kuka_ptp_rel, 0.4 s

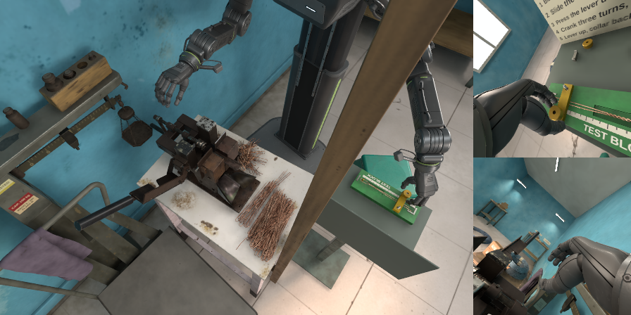R joints 2 12 -21 118 -6 -38 17, 536 -83 285, 64 18 -74, 72 20 67, 35, tips 12 15 105, 18 63 106, 3 63 105, -10 64 102, -23 65 92. L joints -40 13 49 104 26 -56 24, 152 562 79, -5 -11 -99, -49 -87 12, 33, tips 13 -16 105, 20 -62 105, 6 -62 105, -8 -34 54, -18 -33 48. Torso joints 859. Base. Camera 771 460 925, -33 -38 -87, -73 69 -2

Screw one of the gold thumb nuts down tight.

R: PTP_REL {A1 0.03, A2 0.08, A3 0.03, A4 0.12, A5 0.10, A6 -0.11, A7 0.01}
R: GRIP(35.6)
L: PTP_REL {A1 4.56, A2 3.62, A3 -5.41, A4 -0.67, A5 -15.11, A6 -18.76, A7 39.57}
L: GRIP(22.8)
L: SET_thumb({thumb_x -0.7, thumb_y -6.8, thumb_z 0.4})
L: SET_index({index_x -0.5, index_y 4.3, index_z 0.0})
L: SET_middle({middle_x 0.0, middle_y 5.0, middle_z 0.0})
L: SET_ring({ring_x 0.0, ring_y 0.2, ring_z 1.0})
L: SET_little({little_x 0.3, little_y 0.0, little_z 1.5})
